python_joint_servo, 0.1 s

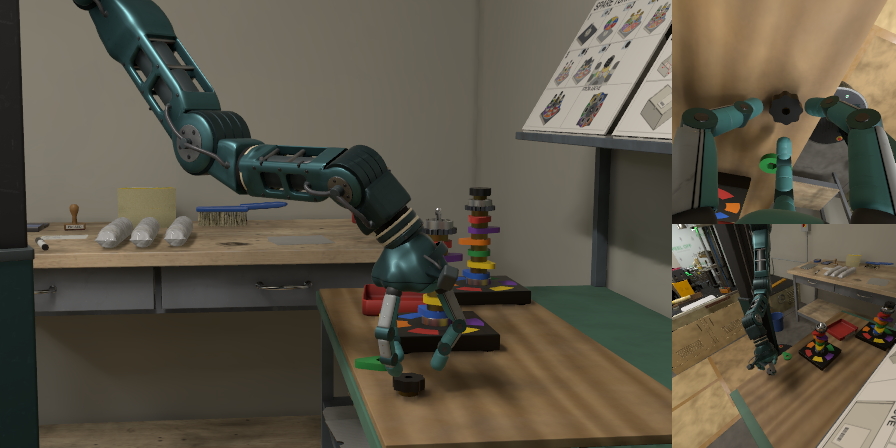R joints 68 37 53 25 -57 139, 333 -501 938, 0 0 -100, -82 57 0, 52, tips 0 -34 153, 29 17 153, -29 17 153. Torso joints 823. Base. Camera -276 -1417 1250, 48 87 -13, 88 -48 0
arm.servo_j([1.187, 0.647, 0.919, 0.438, -0.995, 2.430])
arm.gripper.move(0.052)
arm.move_thumb(0.000, -0.034, 0.153)
arm.move_index(0.029, 0.017, 0.153)
arm.move_middle(-0.029, 0.017, 0.153)
torso.move(0.823)
base.move(0.000, 0.000, 0.000)

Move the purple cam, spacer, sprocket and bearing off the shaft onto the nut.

arm.servo_j([1.153, 0.616, 1.154, 0.455, -1.227, 2.413])
arm.gripper.move(0.056)
arm.move_thumb(0.000, -0.037, 0.153)
arm.move_index(0.032, 0.018, 0.153)
arm.move_middle(-0.032, 0.018, 0.153)
